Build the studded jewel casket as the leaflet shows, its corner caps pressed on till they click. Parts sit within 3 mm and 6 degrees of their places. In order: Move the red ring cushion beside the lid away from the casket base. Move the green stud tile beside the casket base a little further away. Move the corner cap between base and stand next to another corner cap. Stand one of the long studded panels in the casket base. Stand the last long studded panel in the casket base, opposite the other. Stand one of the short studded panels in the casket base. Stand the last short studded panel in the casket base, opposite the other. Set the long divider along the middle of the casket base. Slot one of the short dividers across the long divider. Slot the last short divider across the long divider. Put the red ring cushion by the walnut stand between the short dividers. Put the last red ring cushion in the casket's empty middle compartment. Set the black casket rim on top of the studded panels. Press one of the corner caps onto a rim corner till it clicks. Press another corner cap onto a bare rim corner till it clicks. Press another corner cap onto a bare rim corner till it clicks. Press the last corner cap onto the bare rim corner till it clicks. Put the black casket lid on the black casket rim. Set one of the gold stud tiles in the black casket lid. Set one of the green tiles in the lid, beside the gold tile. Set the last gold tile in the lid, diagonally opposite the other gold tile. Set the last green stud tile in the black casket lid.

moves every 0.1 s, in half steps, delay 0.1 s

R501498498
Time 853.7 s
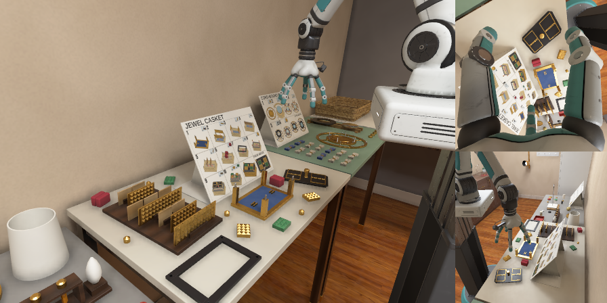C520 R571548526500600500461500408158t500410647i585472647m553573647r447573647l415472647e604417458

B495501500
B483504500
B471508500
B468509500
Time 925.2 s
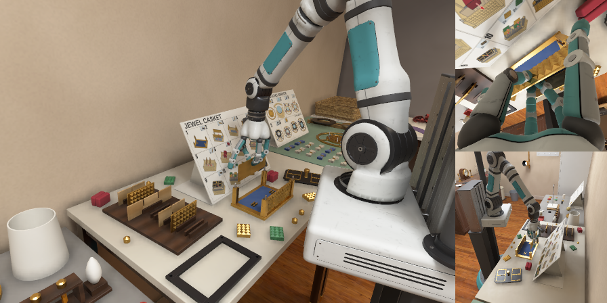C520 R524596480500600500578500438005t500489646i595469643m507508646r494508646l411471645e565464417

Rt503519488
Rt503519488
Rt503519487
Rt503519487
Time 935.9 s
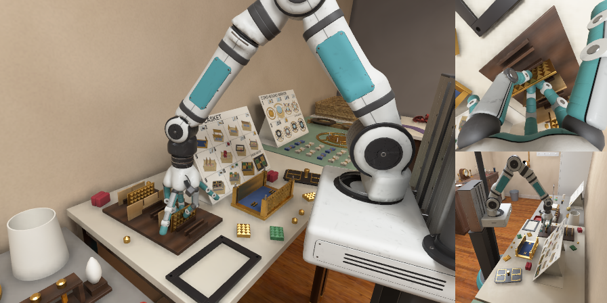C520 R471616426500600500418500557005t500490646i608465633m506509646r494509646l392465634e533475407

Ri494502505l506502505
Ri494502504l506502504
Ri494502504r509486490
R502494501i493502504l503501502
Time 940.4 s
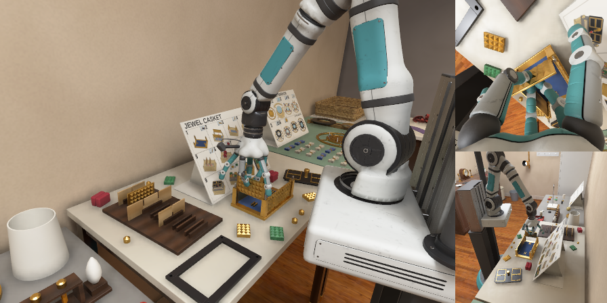C520 R519604454499600493563506577005t500490646i589471645m507508646r494508646l411471645e564463411

R500546500
R500554500
R502544501m494486491r507483489
R502526501
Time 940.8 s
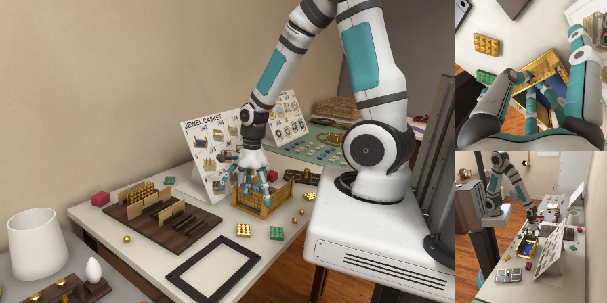C520 R519615454499600492563506577005t500489646i589471645m507508646r494508646l411471645e557466418

hold
hold
R503500499
hold
Rt500514492m496490494r506487492
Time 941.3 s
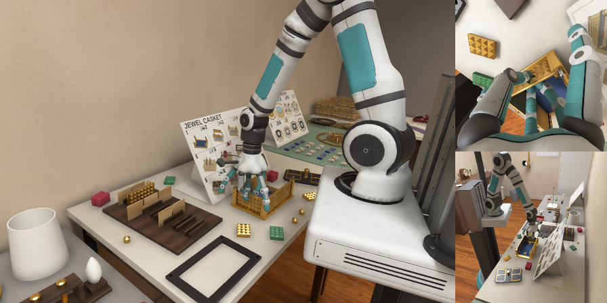C520 R519616454499600493563506577009t500487647i589471645m507510647r493510647l411471645e556467419

Rt500505497m498496498r502496497
Rt500499500m500501500r499500500
Rr499501500
Rm501501500
Rt500500499
Rt500497499i502499499m502502499r498502499l498499499
Rt500495499i509497495m503504499r497504499l491497495
Rt500495500i513496492m503504500r496505500l487496493
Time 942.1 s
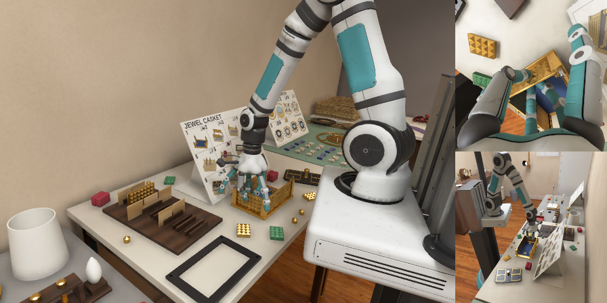C520 R519616454499600493563506577013t500485646i592470644m509511646r492511645l408470643e556467419

Rt500498501i517494489m501503501r498503501l487496492
Ri514495490l489496492
Ri510497492l490496492
hold
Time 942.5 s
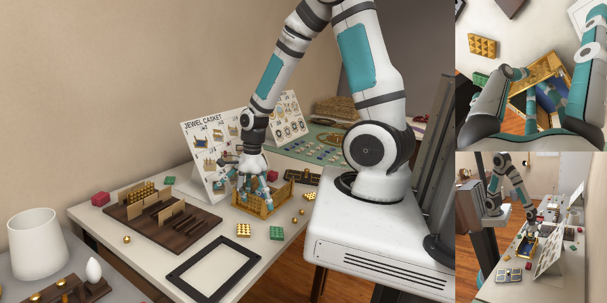C520 R519616454499600493563506577019t500482647i610464632m510514647r490514646l393465634e556467419

Ri503499497l495498496
Rl497499497
R500496500i504498496
R500486500l499500499
R500470500i502499498
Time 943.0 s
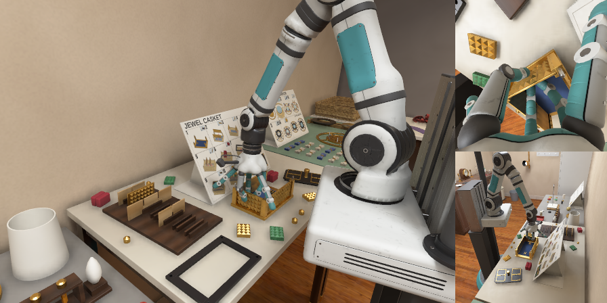C520 R519616454499600493563506577019t500483647i612464630m510514647r490514646l388463629e557467418

R496444498500496500500
R482424495500488500500t500498500m501501500r499501500
R444436485502470501500
R409464475502450501500t500499500
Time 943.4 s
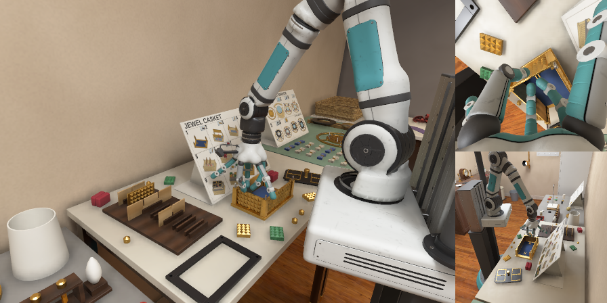C520 R516603453499600493558506581021t500482647i613463629m510515647r489515646l387463629e562463410

R388484471501438498500
R383492472503436499500
R383494477502436501500
R383494484501434503500
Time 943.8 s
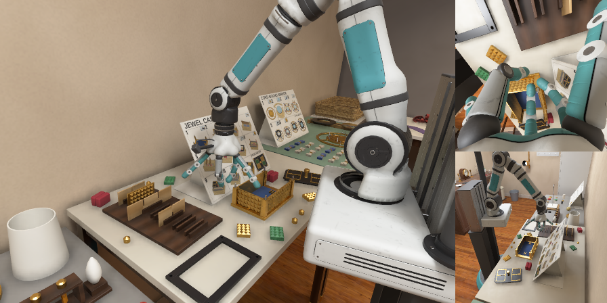C520 R492600447503600496517504599022t500481647i613463629m511515647r489515646l387463629e550467411

R382492495501434503500
R383492505502434505500
R384492516502434505500
R386494524502436505500
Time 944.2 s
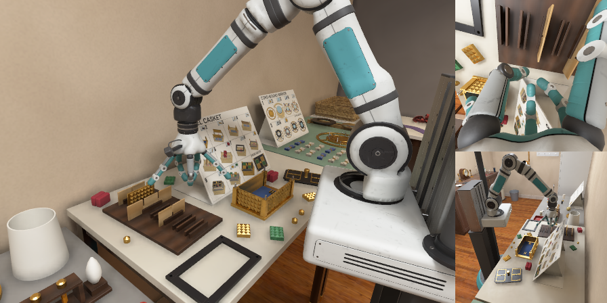C520 R467599446503600498468503595022t500481647i613463629m511515647r489515646l387463629e536475414

R387494532502436505500
R391496536500438504500
R405508532501446503500
R424524527501456503500
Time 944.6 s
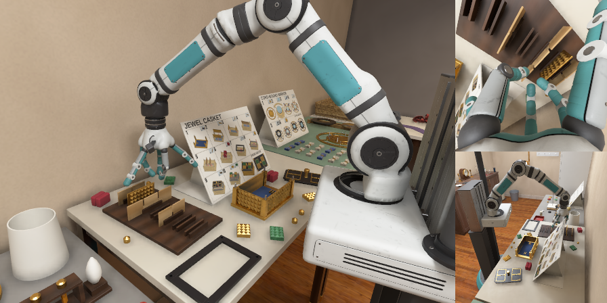C520 R440599454501600499425501567022t500481647i613463629m511515647r489515646l387463629e522487418

R457532515501474503500
R485528506501490503500
R499514502
R504504500
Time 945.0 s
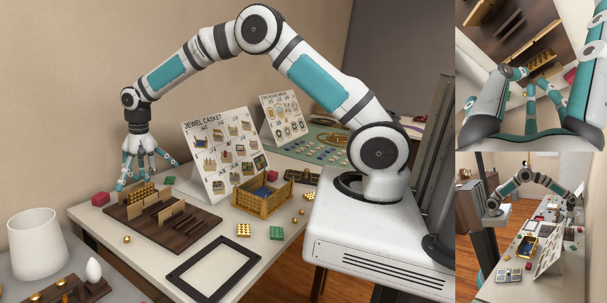C520 R434604455501600500418501557022t500481647i613463629m511515647r489515646l387463629e516494420

hold
hold
R502498501
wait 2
R502508501
R502520501
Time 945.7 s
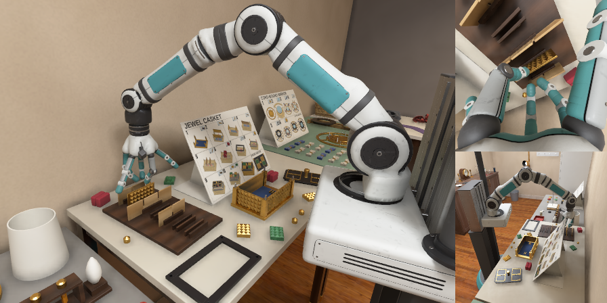C520 R434605455500600500418500557022t500481647i613463629m511515647r489515646l387463629e516494420

R502536501
R502546501
R502540501
R503526499
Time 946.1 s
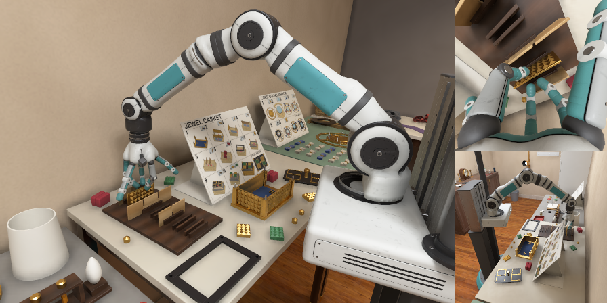C520 R434614456501600500418500557022t500481647i613463629m511515647r489515646l387463629e514498421

R503512499
hold
hold
hold
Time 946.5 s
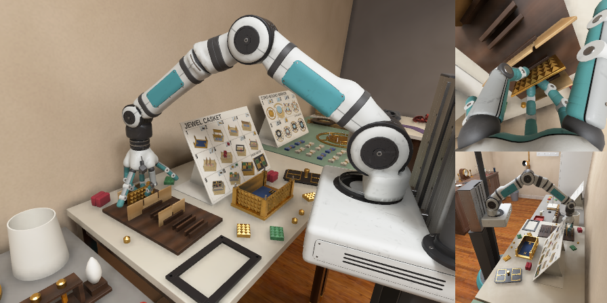C520 R434616455500600500418500557022t500481647i613463629m511515647r489515646l387463629e513499422

Rt500504500m498497500r502497500
Rt500505500m497496500r503496500
Rt500506500m497496500r503496500
Rt500505500m497495500r503496500
Rt500505500m497495500r503496500
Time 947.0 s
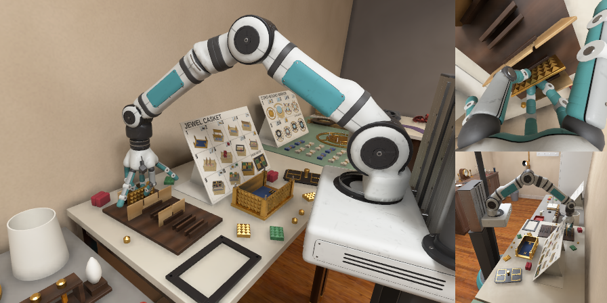C520 R434616455500600500418500557011t500487647i613463629m508511647r492511647l387463629e513499422

Rt500506500m497495500r503496500
Rt500504498m498497498r502497498
Rt500511492i498501502m494491493r506492493l503501503
Rt500518487i494502505m490486488r510487489l505502504
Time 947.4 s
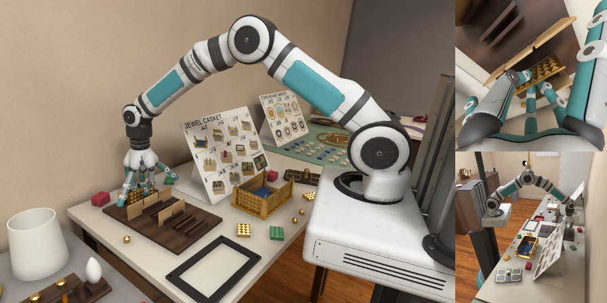C520 R434616455500600500418500557007t500489647i613463629m507510647r493510647l388464629e513499422

Rt500519486i493503506m489485488r510486489l506502505
Rt500518487i494502505m490486489l506502505
Rt500518488i494502505l506502505
Ri494502505l506502504
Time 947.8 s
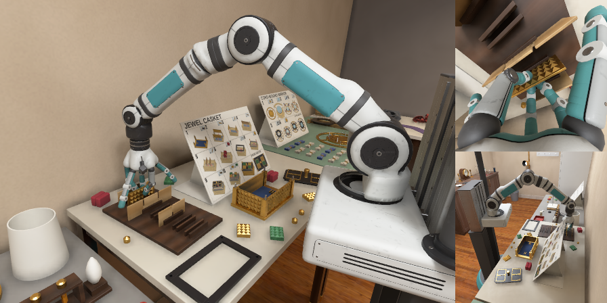C520 R434616455500600500418500557005t500490646i605466636m506509646r494509646l395466636e513499422

Ri494502504l506502504
Ri495501503l506502504
Ri497501502l507502504
Ri495501503l507502504
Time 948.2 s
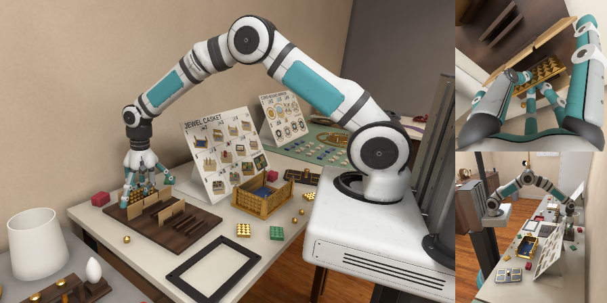C520 R434616455500600500418500557005t500490646i599468641m506509646r494509646l403468640e513499422

R502494501l506502503
Ri497501502l505502503
hold
hold
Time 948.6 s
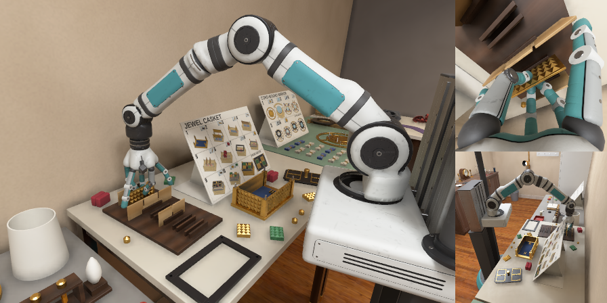C520 R434616455500600500418500557005t500490646i595469643m506509646r494509646l409471644e513498422

R504482502
R504464502
R504434500
R508408498
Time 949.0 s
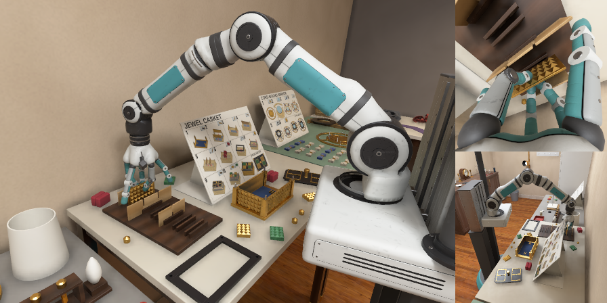C520 R434609456500600500418500557005t500490646i595469643m506509646r494509646l410471645e515495421

R529396493499504502500
R558404486500506500500
R590438481500508500500
R614476478500508500500
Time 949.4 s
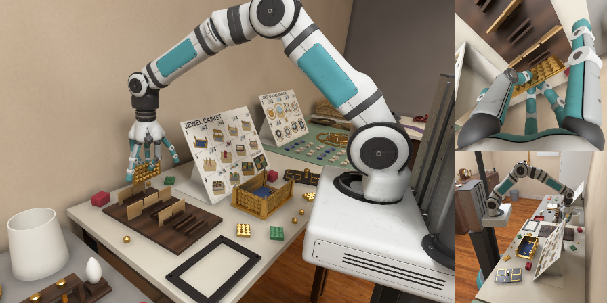C520 R445591453499600500420499560005t500490646i595469643m506509646r494509646l410471645e528480416

R626498487498500499500i501500499m491485489r508486490l501500501
R625502500498488499500
R622502519499472497500i500500499
R620498534501456498500i498501501l501500500
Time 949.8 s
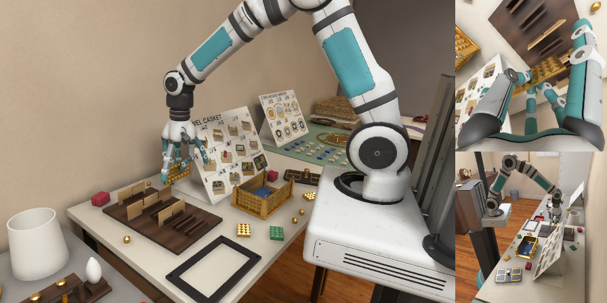C520 R471591453499600500415499553005t500490646i595469643m506509646r493509646l411471645e545470413

R618494546501446498500i496501502
R617492553500440500500i495501502
R614490558500436500500
R614490558501436498500
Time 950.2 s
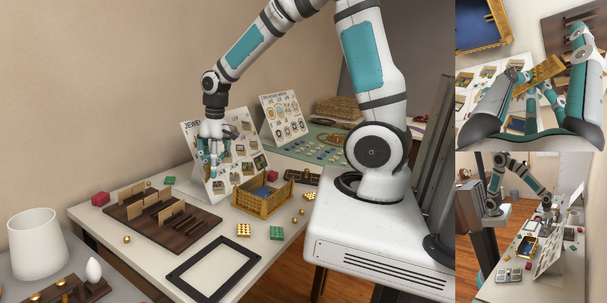C520 R496590463499600500401499513005t500490646i590470645m506509646r493509646l411471645e558465412

R612492557501436498500
R612492557501436498500
R614490558501436498500
R614490558501436498500
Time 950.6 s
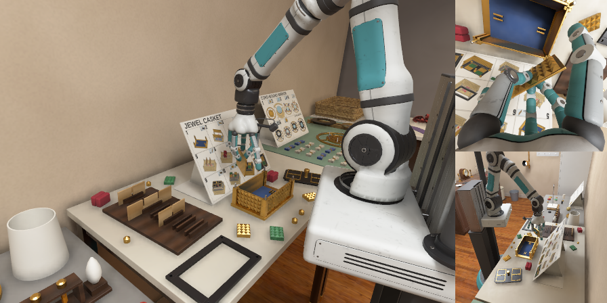C520 R520589475499600499406499467005t500490646i589470645m506509646r493509646l411471645e567462411

R614490558501438498500
R611494556502438496500
R598512549502444496500
R578528541501456498500
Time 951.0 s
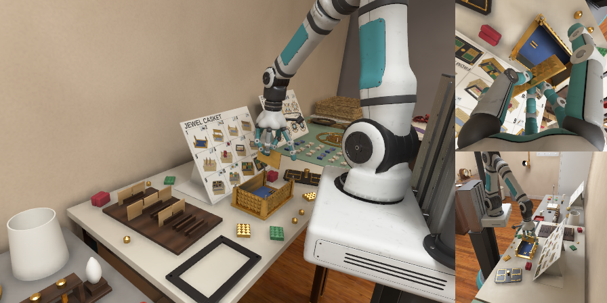C520 R542589487499600500429499430005t500490646i589470645m506509646r493509646l411471645e572462414

R547534526501474498500
R518530512501488498500
R504518502
hold
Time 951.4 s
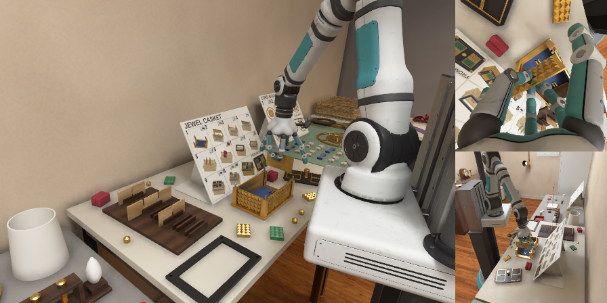C520 R548595490500600499438499421005t500490646i589470645m506509646r493509646l411471645e572464419

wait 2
R500498500
hold
R498500499
Ri500501500m491484489
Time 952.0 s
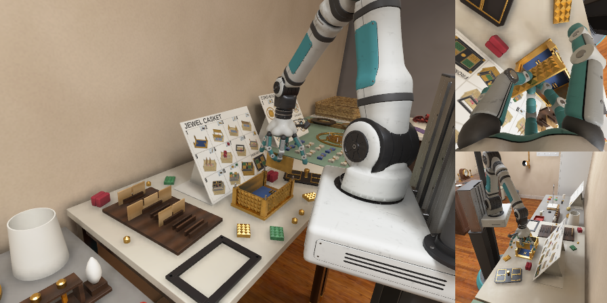C520 R548596490500600500438500421005t500490646i589470645m506509646r493509646l411471645e572464419

hold
hold
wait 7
R501502498
R502508496498500499500
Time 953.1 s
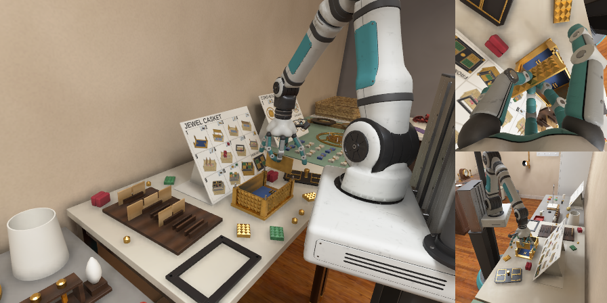C520 R548596490500600500438500421005t500490646i589471645m506509646r493509646l411471645e572464420

R502510496497500496500
R503510499
R500512500501500498500
R501516498
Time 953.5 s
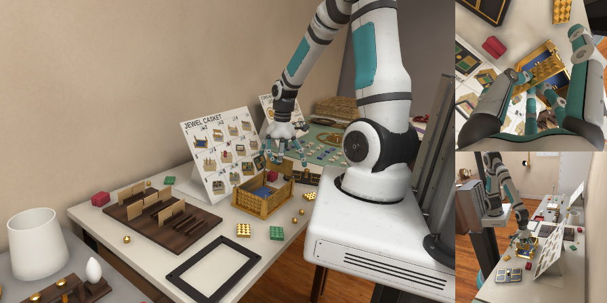C520 R548599490502600499438500421005t500490646i589471645m506509646r493509646l411471645e571465422

R501516498501500498500
R503512499t500517489m492483488r508486491
R501510498
R501510498
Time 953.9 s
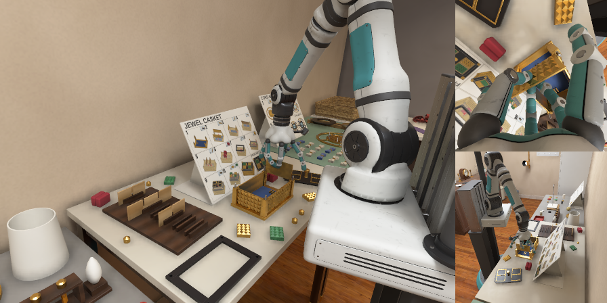C520 R548602490502600500438501421005t500490646i589471645m506509646r493509646l411471645e570466424

hold
hold
hold
R501512498
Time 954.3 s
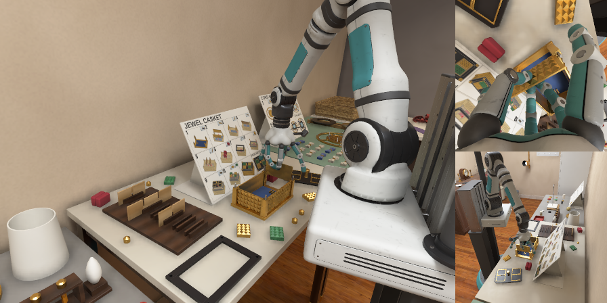C520 R548603490503600499438501421005t500490646i589471645m506508646r494509646l411471645e570466425

R501528498
R501546498
R500554500
R500544500
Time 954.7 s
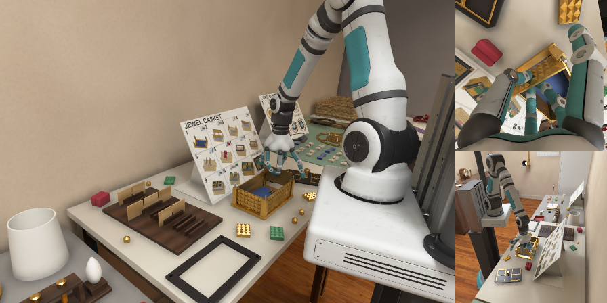C520 R548613490503600499438501422005t500490646i589471645m506508646r494509646l411471645e567469431

R501526498
R501510498
hold
hold
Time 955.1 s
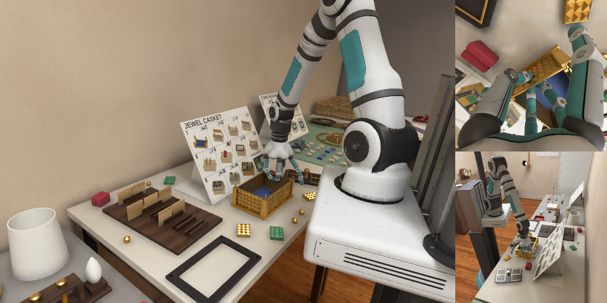C520 R548616490503600499438501422005t500490646i589471645m507508646r494509646l411471645e566471434

R501500498t500514492m493488492r505490494
Rt500505497m498496497r502497498
Rt500499500m501500500r500501500
hold
Rm500501500r499500500
Rt500500499m500501499r499501499
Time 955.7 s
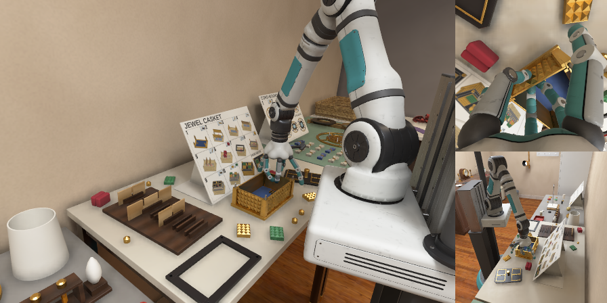C520 R548616490503600499438501421009t500487647i589471645m508510647r493510646l411471645e566471434

Rt500497499i502499499m502503499r498502499l498499499
Rt500495500i509497495m503504500r497504500l491497495
Rt500495500i513496493l487496492
Ri513496492l487496492
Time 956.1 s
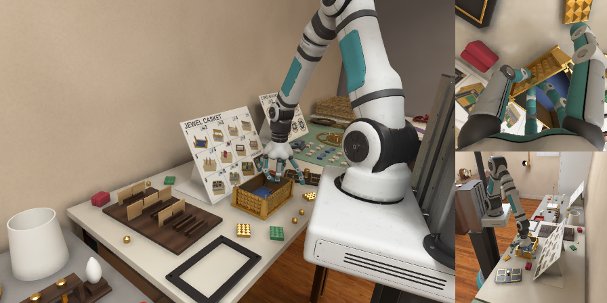C520 R548616490503600499438501421018t500482646i599468640m510514646r490514646l402468640e566471434

Rt500499500i511496492l488496492
Ri510496492l491497494
Ri508497493l492498494
Ri505498496l495498495
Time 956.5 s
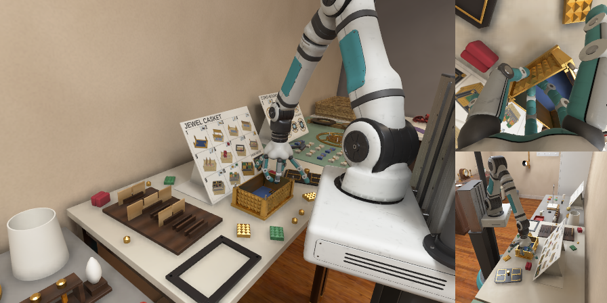C520 R548616490503600499438501421020t500482646i609464632m510514647r490514646l391464632e566471434

Ri503499498l497499497
R503496499
R503484499
R499468497
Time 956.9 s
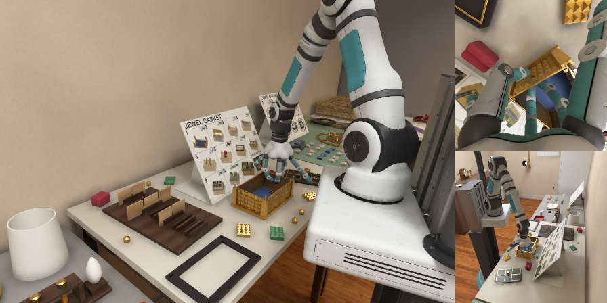C520 R548615490503600499438501421020t500482646i613463629m510514647r490514646l388463630e567470433

R493442492500498500500
R484424480500492500500
R460438453500478500500
R434468425500464500500
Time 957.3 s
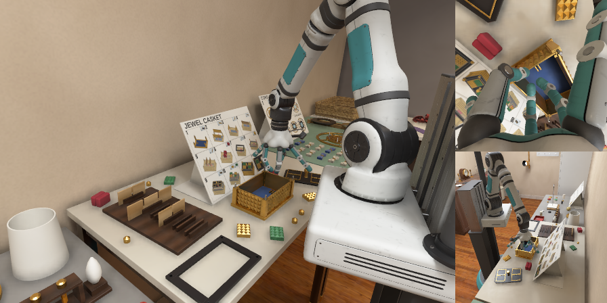C520 R542602483503600500447502415020t500482646i612463630m510514647r490514646l388463629e569465421

R419488410500458500500
R417494406499456502500
R417496406499456502500
R415498410499456502500
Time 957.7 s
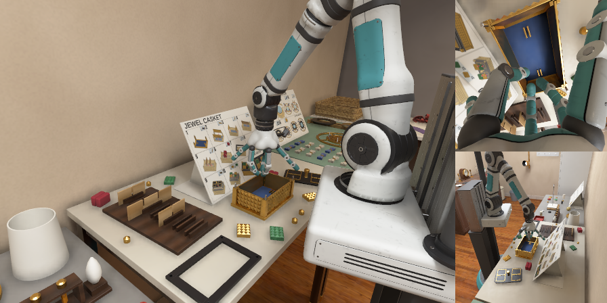C520 R524600463503600502477502403020t500482646i612463630m510514647r490514646l388463629e567462411

R409498416498456504500
R404498422496456503500
R398498433497454501500
R392498443497452501500
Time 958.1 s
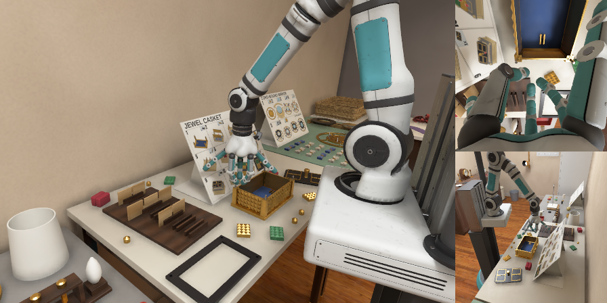C520 R503600447502600502510502401020t500482646i612463630m510514647r490514646l388463629e561463407

R386498454496452503500
R381496462498454504500
R379496475498454504500
R376498485498454504500
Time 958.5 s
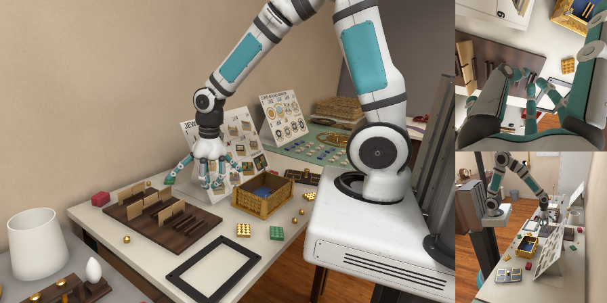C520 R478599440501600501543501410020t500482646i612463630m510514647r490514646l388463629e548467408

R376498494497456501500
R377496499497456501500
R378496502499456502500
R381500501498458504500
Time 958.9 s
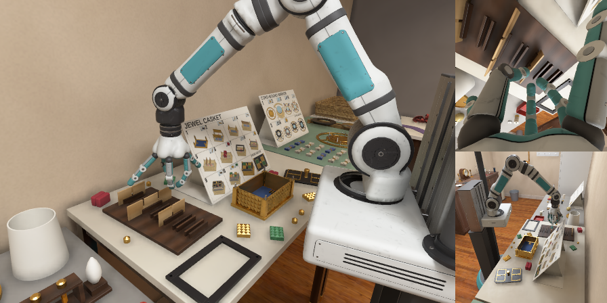C520 R454599439501600501567500426020t500482646i612463630m510514647r490514646l388463629e532476411

R394512501499464502500
R415526501499470502500
R449532502501482503500
R483530502
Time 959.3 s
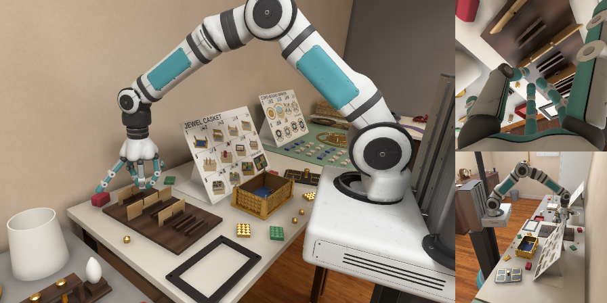C520 R436604439501600500582499442020t500482646i612463630m510514647r490514646l388463629e519488413

R500516500
R504504502499500502500
hold
hold
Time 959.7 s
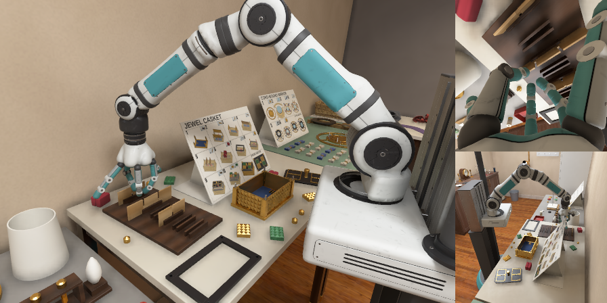C520 R436606439500600500582500443020t500482646i612463630m510514647r490514646l388463629e518489413

hold
hold
hold
R504498502
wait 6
R503508499
R503520499
R504536500
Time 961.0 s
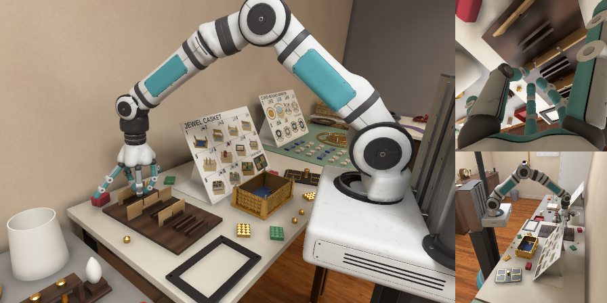C520 R436608439500600500582500443020t500482646i612463630m510514647r490514646l388463629e517490413

R504546502
R502540501
R502528501
hold
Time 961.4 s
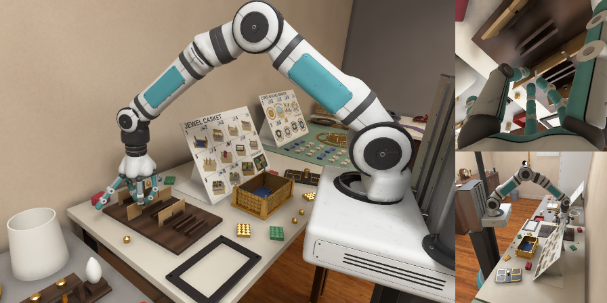C520 R436616439500600500582500443020t500482646i612463630m510514647r490514646l388463629e514494414

R504502500
hold
hold
R502498501t500501500m499499500r501499500
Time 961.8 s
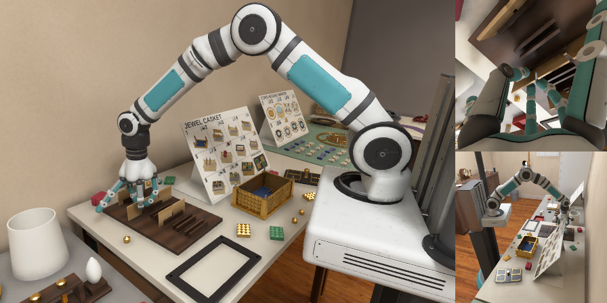C520 R436617439500600500582500443019t500482646i612463630m510514647r490514646l388463629e514494414

Rt500505500m497496500r503496500
hold
Rt500505500m497496500r503496500
Rt500505500m497495500r503496500
Rt500505500m497495500r503496500
